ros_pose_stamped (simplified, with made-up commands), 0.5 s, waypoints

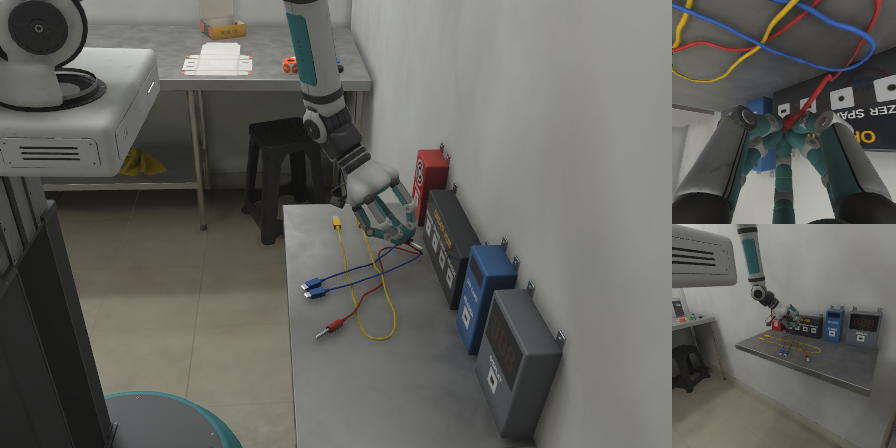R 607 59 902, 57 -46 -68, 80 11 59, 7, tips 0 -15 145, 17 2 145, 6 7 143, -6 8 143, -8 -4 143. Camera 398 -819 1511, 8 83 -55, 100 -6 4
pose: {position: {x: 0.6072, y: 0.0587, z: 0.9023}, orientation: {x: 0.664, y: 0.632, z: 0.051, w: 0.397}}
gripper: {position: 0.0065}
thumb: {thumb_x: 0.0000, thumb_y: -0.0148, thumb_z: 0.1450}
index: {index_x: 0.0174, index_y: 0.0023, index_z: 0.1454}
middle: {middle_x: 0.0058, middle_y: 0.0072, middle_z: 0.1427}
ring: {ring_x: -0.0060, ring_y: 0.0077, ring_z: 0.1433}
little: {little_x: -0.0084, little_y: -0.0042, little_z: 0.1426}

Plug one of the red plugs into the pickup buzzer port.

pose: {position: {x: 0.6102, y: 0.2172, z: 0.9017}, orientation: {x: 0.450, y: 0.800, z: 0.165, w: 0.361}}
gripper: {position: 0.0005}
thumb: {thumb_x: 0.0000, thumb_y: -0.0078, thumb_z: 0.1413}
index: {index_x: 0.0033, index_y: -0.0009, index_z: 0.1393}
middle: {middle_x: 0.0019, middle_y: 0.0030, middle_z: 0.1394}
ring: {ring_x: -0.0018, ring_y: 0.0026, ring_z: 0.1396}
little: {little_x: -0.0036, little_y: -0.0012, little_z: 0.1393}
